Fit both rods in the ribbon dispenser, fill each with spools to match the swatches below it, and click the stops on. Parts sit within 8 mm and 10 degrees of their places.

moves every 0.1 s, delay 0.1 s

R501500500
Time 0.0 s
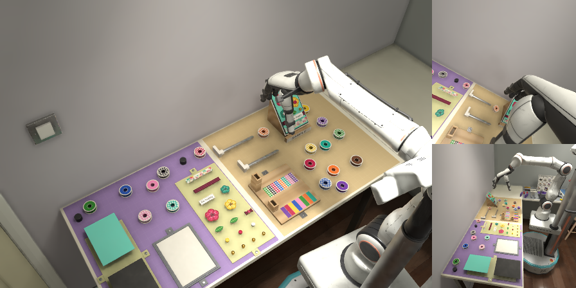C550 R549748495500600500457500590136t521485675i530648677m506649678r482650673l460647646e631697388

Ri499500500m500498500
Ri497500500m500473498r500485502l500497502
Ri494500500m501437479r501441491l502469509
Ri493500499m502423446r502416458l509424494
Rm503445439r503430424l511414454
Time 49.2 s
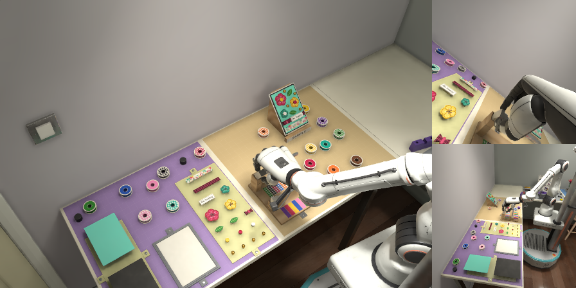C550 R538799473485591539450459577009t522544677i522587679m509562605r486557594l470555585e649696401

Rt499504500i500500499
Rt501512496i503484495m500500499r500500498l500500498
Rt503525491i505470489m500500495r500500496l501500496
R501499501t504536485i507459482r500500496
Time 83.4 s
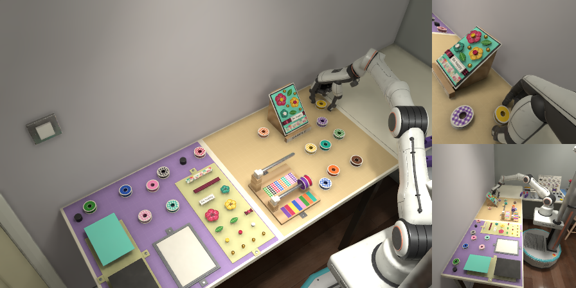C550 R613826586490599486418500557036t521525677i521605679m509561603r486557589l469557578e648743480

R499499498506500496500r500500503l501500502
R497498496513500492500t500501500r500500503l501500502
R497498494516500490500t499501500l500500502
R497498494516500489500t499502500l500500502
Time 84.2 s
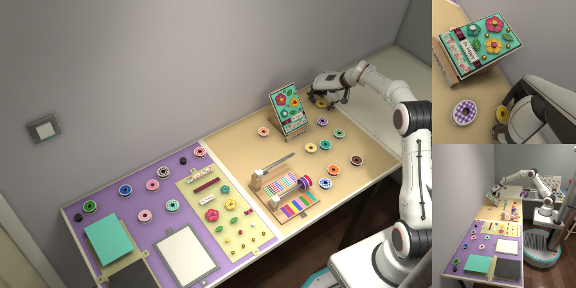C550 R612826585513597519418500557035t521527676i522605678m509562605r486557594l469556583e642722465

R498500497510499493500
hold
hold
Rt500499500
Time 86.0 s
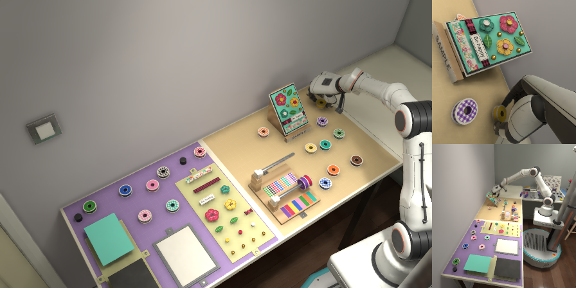C550 R612823585521593531418499557022t522537676i522599678m509562601r486557590l470556581e640717458

R506483474490500514500t500509498m500500496r500501496l500501497
R506483468490500516500m500500496r500501496l500501497
R505484462490500516500
R504486457489500516500i501490498m500500496r499501496l500501497
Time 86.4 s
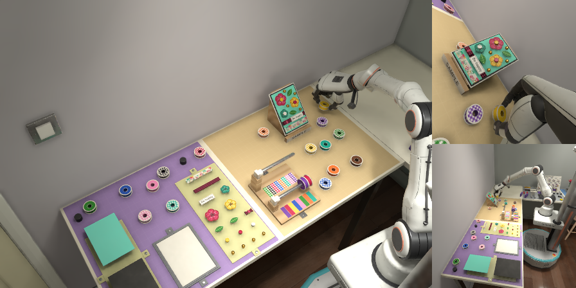C550 R613816574501598520419490557022t521537676i522599678m509562595r486557585l470557576e645712453

R502488453489499516500m500501496l500501497
R499490451489499516500
R496493449488499516500m500502498r500502498l500501498
R494495448488499516500
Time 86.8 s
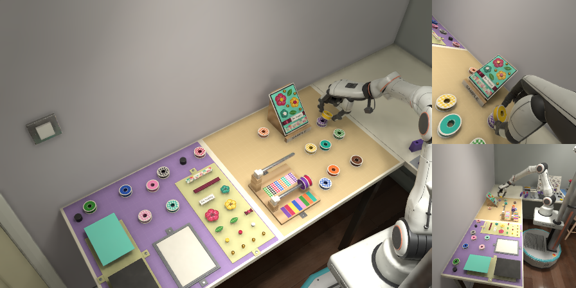C550 R612811554478597507422479559022t521537676i521599678m509563590r486558581l469559573e649707444

R492497447488499516500
R490499448489499516500r499502499
R489501447489499516500
R487502448488499516500
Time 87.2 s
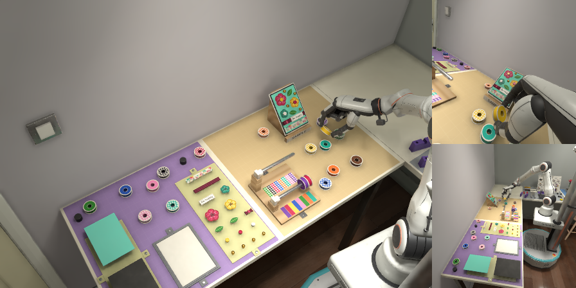C550 R607809531456590493428470562023t521537676i521599678m509564589r486560580l469559572e651703437

R486504449488499516500
R486506449488498517500
R486507450489498517500
R486508454489498516500
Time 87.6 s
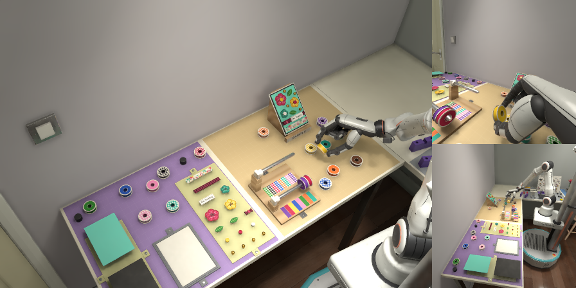C550 R600810508436575480435463567023t521537676i521599678m509564589r485561579l469560572e652702434

R487510457489498516500
R489511463489499516500
R490513469488499516500
R493512477490498515500
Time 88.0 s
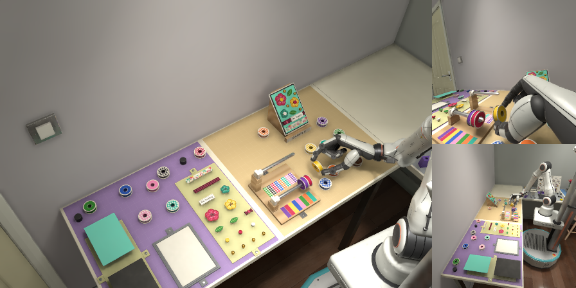C550 R594812489421554470444458572023t521537676i521599678m509564589r485561579l469560572e655705440

R496511486492498512500
R498507493495499507500
R499503497
R500500499499500501500
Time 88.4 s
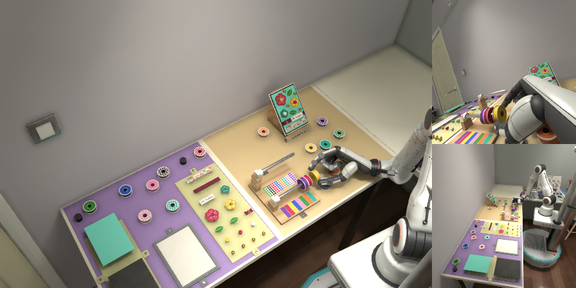C550 R591816483414537464450458576023t521537676i521599678m509564589r485561579l469560572e657713453

hold
hold
R498500497
R495501495499501501500
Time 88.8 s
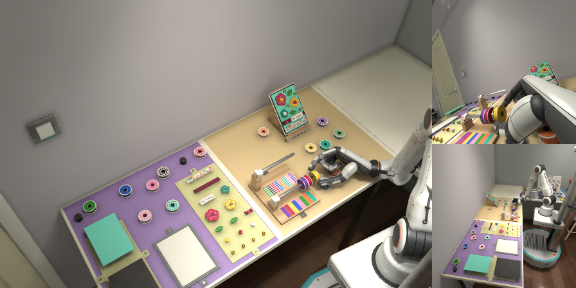C550 R591816483414535464451458576023t521537676i521599678m509564589r485561579l469560572e657714454

R492500494
R490500493t501507499i501493499
R489500491t500502500i500498500
R489499491t500499500i500501500
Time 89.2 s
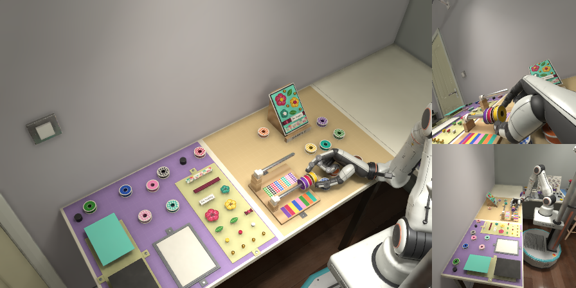C550 R588816480413534464452458577023t521537676i521599678m509564589r485561579l469560572e656714454

R491499493t500499500i500501500
R494500496t500498500i500502500
Rt500498500i500502500
Rt500495500i500504500m500499502r500499502l500499502
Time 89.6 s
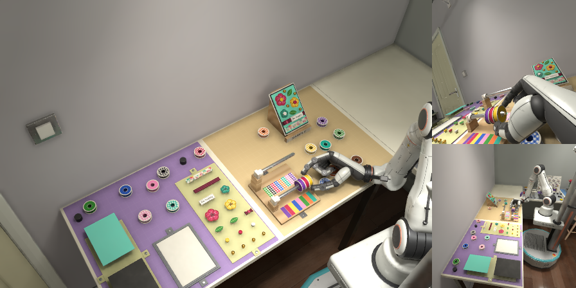C550 R584816478413534464452458577026t521535677i521601678m509564589r485561579l469560572e653713454

Rt500495500i500502500m500499508
R500499499m500499508r500497508l501497507
R501499499m499500509r500498505l501498504
R505496501m499499507r501496506l501498508
